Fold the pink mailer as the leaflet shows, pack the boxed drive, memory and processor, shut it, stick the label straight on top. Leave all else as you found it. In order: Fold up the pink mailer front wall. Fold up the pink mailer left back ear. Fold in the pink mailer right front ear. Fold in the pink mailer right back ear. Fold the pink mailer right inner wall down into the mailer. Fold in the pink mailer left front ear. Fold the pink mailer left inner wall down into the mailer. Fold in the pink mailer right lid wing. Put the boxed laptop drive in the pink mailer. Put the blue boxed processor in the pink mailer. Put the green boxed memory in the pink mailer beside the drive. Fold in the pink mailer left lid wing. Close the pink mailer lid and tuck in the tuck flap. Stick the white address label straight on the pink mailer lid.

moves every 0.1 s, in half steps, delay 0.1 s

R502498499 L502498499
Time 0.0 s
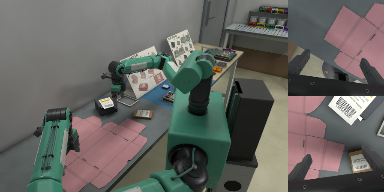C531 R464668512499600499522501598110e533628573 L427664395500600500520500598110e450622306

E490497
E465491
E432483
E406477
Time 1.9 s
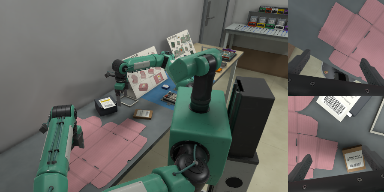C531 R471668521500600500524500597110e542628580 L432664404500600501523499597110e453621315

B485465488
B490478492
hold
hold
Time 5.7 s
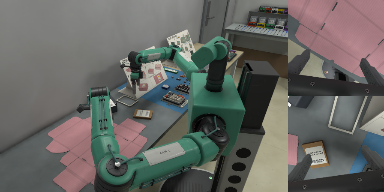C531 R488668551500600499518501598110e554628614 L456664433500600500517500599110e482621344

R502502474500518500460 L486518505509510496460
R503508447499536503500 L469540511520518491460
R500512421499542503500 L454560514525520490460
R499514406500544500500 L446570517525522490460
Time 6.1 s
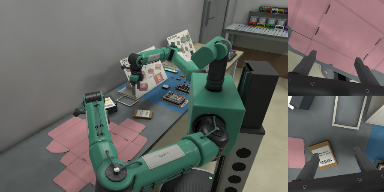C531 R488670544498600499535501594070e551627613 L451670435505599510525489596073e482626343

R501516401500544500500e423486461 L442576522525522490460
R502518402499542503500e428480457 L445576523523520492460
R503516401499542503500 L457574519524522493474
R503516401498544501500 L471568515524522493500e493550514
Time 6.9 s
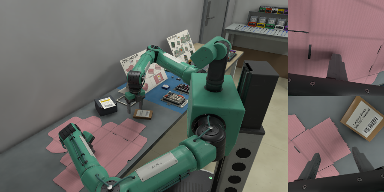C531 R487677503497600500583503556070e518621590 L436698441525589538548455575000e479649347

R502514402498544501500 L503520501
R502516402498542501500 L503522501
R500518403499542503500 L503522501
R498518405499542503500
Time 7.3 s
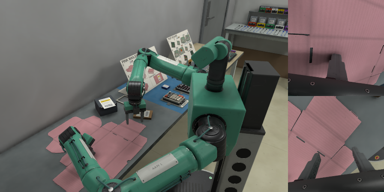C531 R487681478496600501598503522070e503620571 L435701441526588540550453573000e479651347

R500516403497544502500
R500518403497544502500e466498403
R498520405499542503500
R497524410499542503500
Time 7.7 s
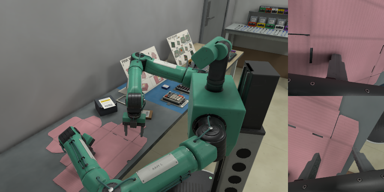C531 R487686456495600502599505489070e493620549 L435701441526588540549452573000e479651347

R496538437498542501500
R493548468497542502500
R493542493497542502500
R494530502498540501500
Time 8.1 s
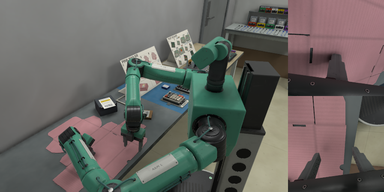C531 R486695444495600503590506457070e489623534 L435701441526588540549452573000e479651347

R497516502498524501500
hold
hold
R501498502500500500500
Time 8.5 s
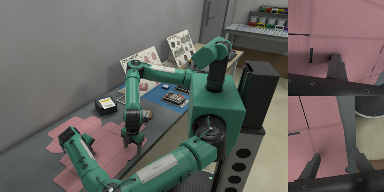C531 R485698445495600503583506444070e488625533 L435701441526588540549452573000e479651347

hold
R501502502 L503520501
R498516504 L503526501
R495528503 L503530501
R486520507 L503530501
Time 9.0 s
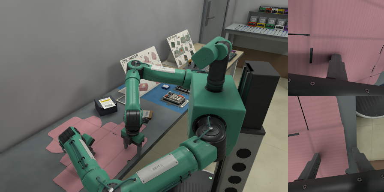C531 R485699445495600503583506444070e488626533 L435701441526588540549452573000e479652347

R480506513
R482500512
R490492507
R492472506
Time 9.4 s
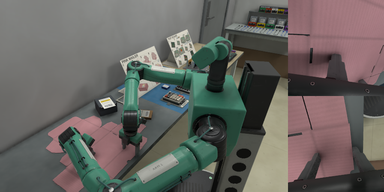C531 R483701446496600503583505445070e488628535 L435701441526588540549452572000e479652347

R487454509
R480448513
R475450517
R472460519502502503500
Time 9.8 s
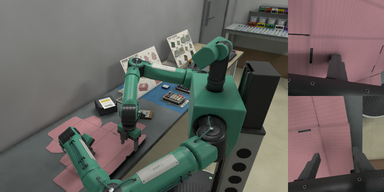C531 R481692448496600503583505445071e489624536 L435701441526588540549452572000e479652347

R477470516503500505500
R508490494509500513500
R543512471515500522500
R548542468517500525500
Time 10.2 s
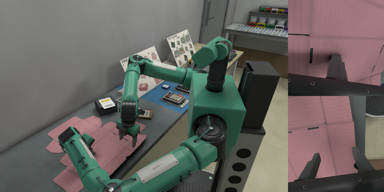C531 R481688448490599507582512445070e490619536 L435701441526588540549452573000e479652347

R530564480515500526500
R504544499512500521500
R486512512509500513500
R478498517504500507500e503486501
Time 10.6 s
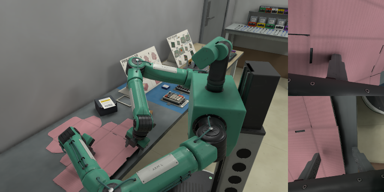C531 R485698444473595518579532447070e489617522 L435701441526588540549452572000e479652347

R475494517
R482480512
R488466508
R483458511
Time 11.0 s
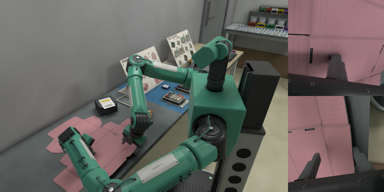C531 R481695447472594519578534448070e490615523 L435701441526588540549452573000e479651347

R475456517
R462460526
R450466534
R440482540
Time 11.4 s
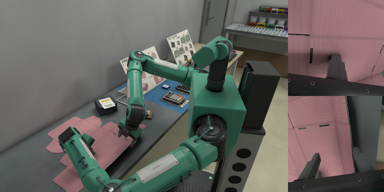C531 R475686451472594519578534448070e491610529 L435701441526588540549452572000e479651347

R439504541
R444528538
R450544534
R465550526498500497500
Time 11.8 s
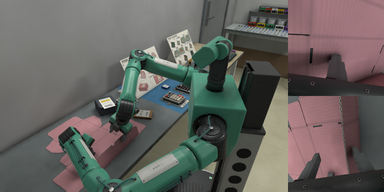C531 R463687459472594519578533447070e492611536 L435701441526588540549452572000e479651347

R478552517494500492500
R488552511491500487500
R488558511492500484500
R490556509496500491500
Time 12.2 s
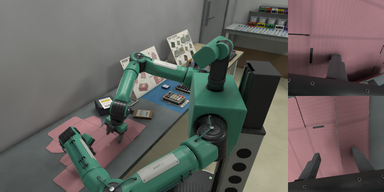C531 R459692462481597512581523446069e491618541 L435701441526588540550452573000e479651347

hold
hold
hold
hold
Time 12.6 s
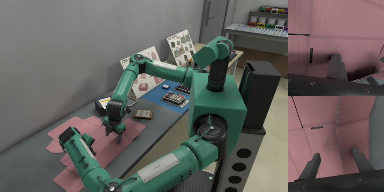C531 R459694462485598509582517445069e491621543 L435701441526588540550452573000e479652347

hold
hold
hold
hold
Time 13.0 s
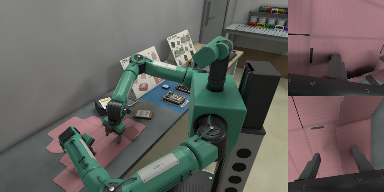C531 R458694462485598510582518445069e491621543 L435701441526588540550452573000e479652347

hold
hold
hold
hold
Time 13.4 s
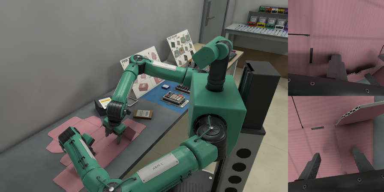C531 R458696463484598510582519446069e491621543 L435701441526588540549452573000e479652347

hold
hold
L499504503497500499540
L491480504496500501540
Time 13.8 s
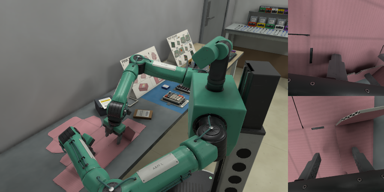C531 R458696463483598511582520446069e491621543 L435701441526588540549452573000e479651347

L461474492487498509540
L437480482478498515540
L421486476472500519525e472460548
L412492473468500524500e473458552
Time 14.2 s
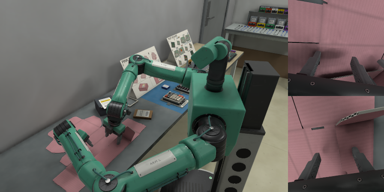C531 R458696463484598511582519446069e491621543 L426697439520593529552464578070e476647352

L406496472466500525500e473464560
L410500474467500522500
L436510483478500515500
L464522490
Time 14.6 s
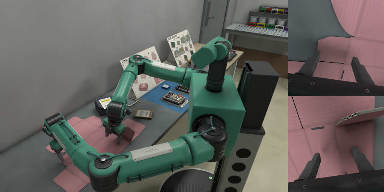C531 R458696463484598511582520446069e491621543 L408696434506599508555490583070e471640363

L485532496
L498532501
L508518512
L515508519
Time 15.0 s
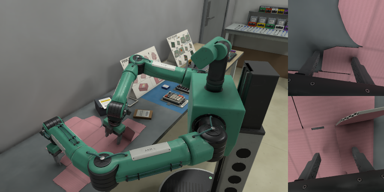C531 R458696463484598511582520446069e491621543 L403702433503600505556494583070e470642367

L515504519
L509496513
L509476513
L511456517e497480507
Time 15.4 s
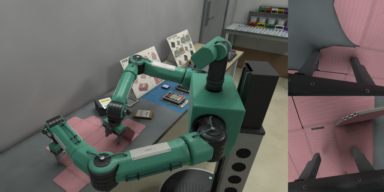C531 R458696463484598511582520446069e491621543 L404701434502600504555496583071e470642367

L516450523e498476508
L520454530e496482512
L521466532e498486511
L517476525507500496500e497494509
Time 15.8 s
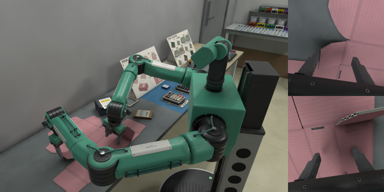C531 R458696463484598511582520446069e491621543 L406691437502600504555496583071e470636368

L496496493515500490500
L473516460522502485500
L470546455523500484500
L484562472520500487500
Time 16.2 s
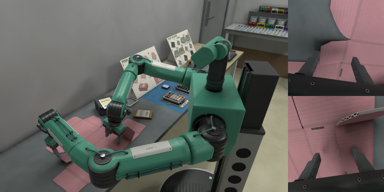C531 R458696463484598511582520446069e491621543 L404691433510599514555483582070e470638366

L499546496512500492500
L510514515
L517498525
L518496527
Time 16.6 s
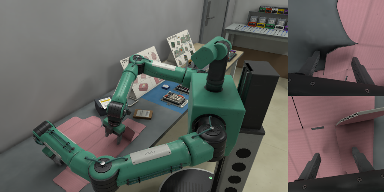C531 R458696463484598511582520446069e491621543 L403699433515597521554474580070e470645366

L512482518e497488507
L508468512497500499500
L510472515482504491500
L513480520464508483500
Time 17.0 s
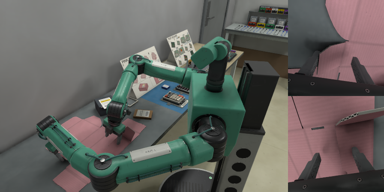C531 R458696463484598511582520446069e491621543 L406695437516597519553476581070e470643366

L516486528453506488500
L518490531454504497500
L515498522472502502500
hold
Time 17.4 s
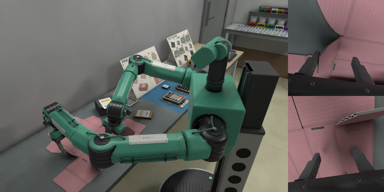C531 R458696463484598511582520446069e491621543 L409691442522597487555499583070e466636384

L502504499
hold
hold
L502498499500500500460
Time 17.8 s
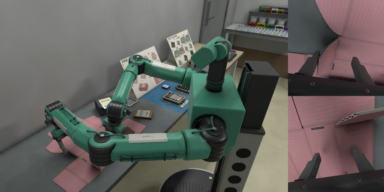C531 R458696463484598511582520446069e491621543 L409692442522597485555500583070e466636386

L502496496500502500460
L501496494502502499460
L502500496502500499460
L502500499500498500472
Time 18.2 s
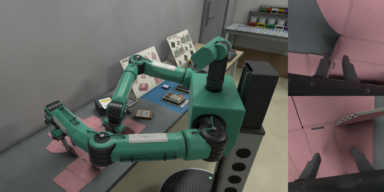C531 R458696463484598511582520446069e491621543 L409691441522597485556500583028e466636386

hold
hold
hold
hold
R504532499 L509492492502502506507e504488478
